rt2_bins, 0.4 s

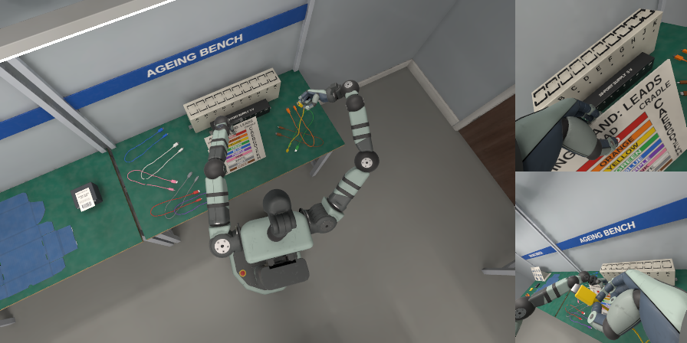R 517 -221 1425, -44 84 -31, 87 32 -37, 0, tips 14 29 91, 16 43 92, 5 38 53, -8 37 47. L 655 53 1035, -31 -33 -89, -90 -19 39, 26, tips 13 -22 104, 17 -59 105, 4 -61 105, -10 -61 102. Base. Camera -40 123 2523, 28 -9 -95, -24 -97 2

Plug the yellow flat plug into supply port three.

0 128 128 128 128 128 128 255 128 128 128 128 128 128 128 128 128 128 128 128 128 128 128 128 128 128 196 128 122 128 128 133 127 128 131 128 128 132 128 128 128 128
